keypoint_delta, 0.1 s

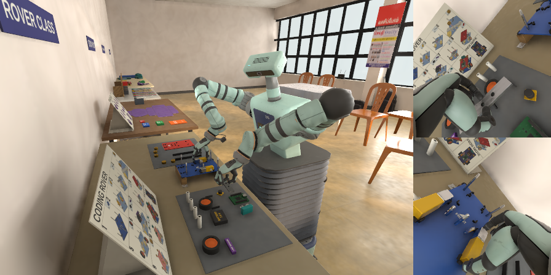R -40 503 1020, -4 100 4, -94 -3 -33, 41, tips 11 4 105, 13 75 106, 6 38 52. L 68 474 726, 0 100 0, 96 0 27, 8, tips 15 -25 90, 15 -53 91, 5 -38 53. Base. Camera 560, 0 35 94, 100 1 0

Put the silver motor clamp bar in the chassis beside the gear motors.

R500501500486499497515500505t501521499i501479499m500500500 L500500500492500498507500503t500493497i501506497m500500501 B500500500
